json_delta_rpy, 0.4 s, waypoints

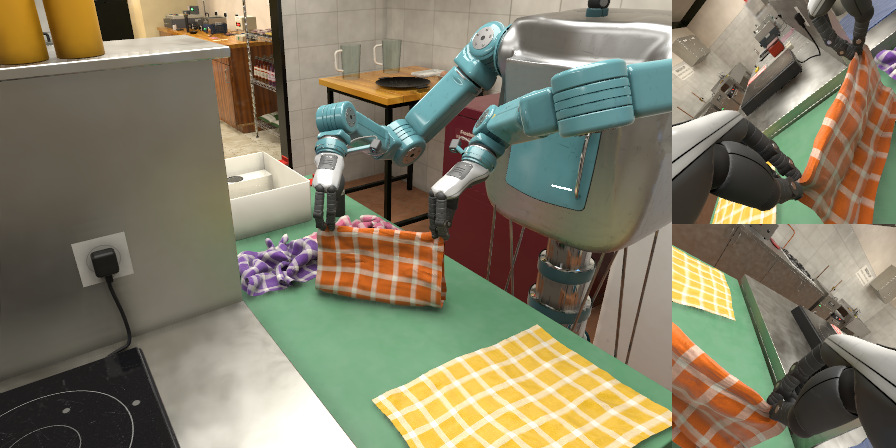R 555 -159 156, 12 12 -99, 70 69 17, 0, tips 13 44 122, 21 50 124, 4 54 125. L 399 -9 156, 17 3 -98, -96 -21 -17, 0, tips 15 -40 125, 21 -53 126, 3 -45 124. Base. Camera 1006 643 601, -45 -78 -44, -86 51 -3

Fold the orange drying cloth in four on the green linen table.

{"right": {"position": {"x": -0.6, "y": -5.6, "z": -10.8}, "rotation": {"roll": -0.4, "pitch": 0.7, "yaw": -0.1}, "thumb": {"thumb_x": 5.7, "thumb_y": 26.5, "thumb_z": -14.0}, "index": {"index_x": -2.0, "index_y": -16.7, "index_z": -8.8}, "middle": {"middle_x": 0.9, "middle_y": -10.0, "middle_z": -5.2}}, "left": {"position": {"x": -5.1, "y": -9.6, "z": -11.2}, "rotation": {"roll": 0.4, "pitch": 0.5, "yaw": 0.9}, "thumb": {"thumb_x": 4.9, "thumb_y": -35.5, "thumb_z": -18.6}, "index": {"index_x": -2.2, "index_y": 24.7, "index_z": -12.4}, "middle": {"middle_x": 2.8, "middle_y": 8.1, "middle_z": -5.0}}, "base": {"forward": -0.2, "left": -0.2, "turn_left": 0.0}}
